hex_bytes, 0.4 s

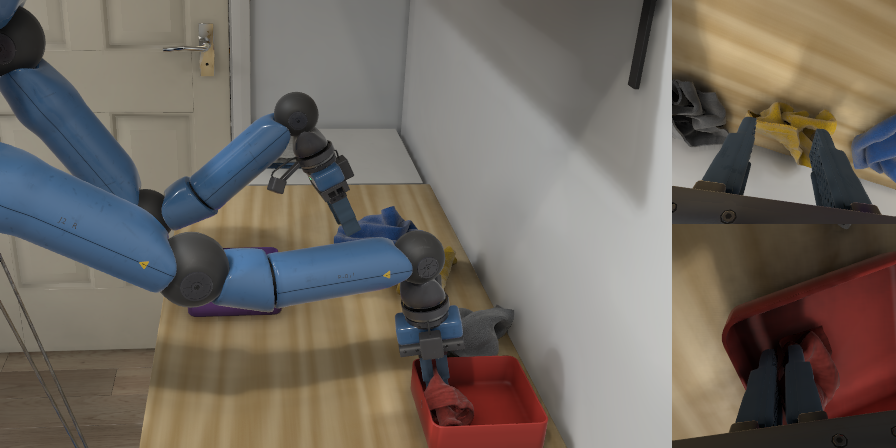R 181 766 1056, 21 98 1, 98 -21 -2, 11. L 42 647 1375, 42 91 5, -27 7 96, 48. Base. Camera 1590, 1 43 90, 100 -3 0

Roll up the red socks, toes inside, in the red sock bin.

8067FC80089E7F28E3EA68008008008008008007C3800800800
